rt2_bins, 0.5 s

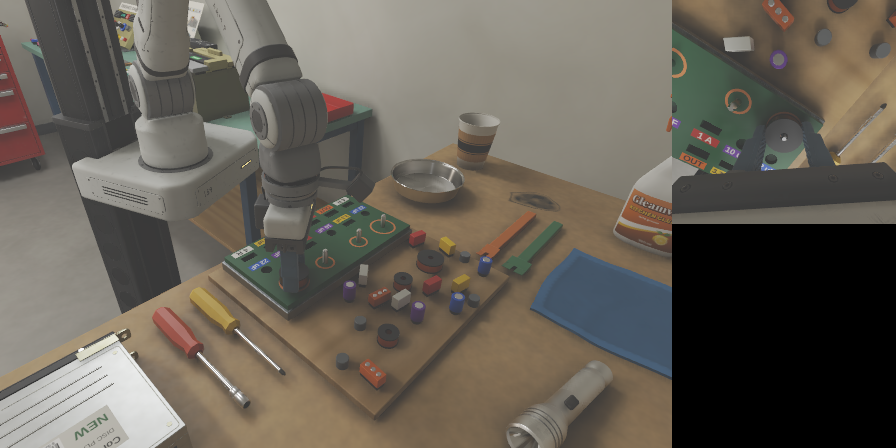R 522 -304 55, 0 -1 -100, 29 -96 1, 41. Camera 743 -713 443, -30 77 -55, 92 38 2

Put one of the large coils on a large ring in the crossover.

0 128 128 125 128 128 129 183
